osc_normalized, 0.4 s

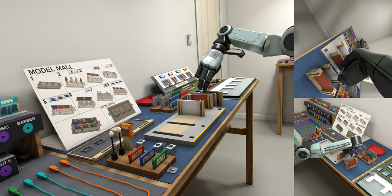R 510 -334 101, 41 -10 -91, 29 96 3, 14, tips 19 40 149, 30 73 150, 8 73 150, -13 48 80. Base. Camera 523 670 281, 24 -95 -21, -97 -23 -10

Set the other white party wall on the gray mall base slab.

[0.008, -0.013, -0.096, 0.000, 0.000, 0.000, 0.75, 0.000, 0.000, 0.000, 0.000, 0.000, 0.000, 0.000, 0.000, 0.000, 0.000, 0.000, 0.000, 0.000, 0.000, 0.000]
